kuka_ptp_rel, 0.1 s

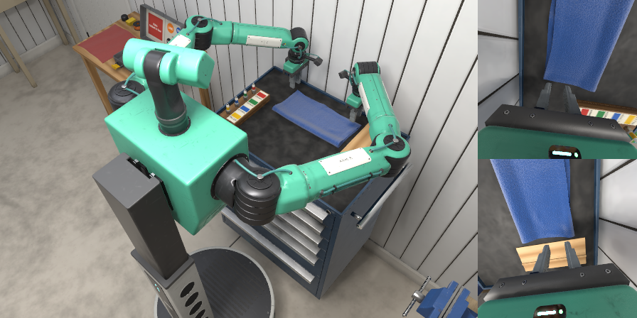R joints 79 25 -84 69 -100 87 -47, 724 -163 1056, 0 0 -100, 100 0 0, 30. L joints 89 19 -104 63 -84 77 -47, 738 132 1047, -1 0 -100, -100 0 1, 26. Torso joints 796. Base. Camera -298 -613 2175, 41 46 -79, 68 -73 -7

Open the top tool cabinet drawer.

R: PTP_REL {A1 0.05, A2 0.38, A3 0.03, A4 0.81, A5 -0.03, A6 0.05, A7 0.42}
L: PTP_REL {A1 0.21, A2 0.31, A3 -0.04, A4 0.83, A5 -0.12, A6 -0.04, A7 0.53}
SET_base({forward -14.0, left -1.0, turn_left -0.01})
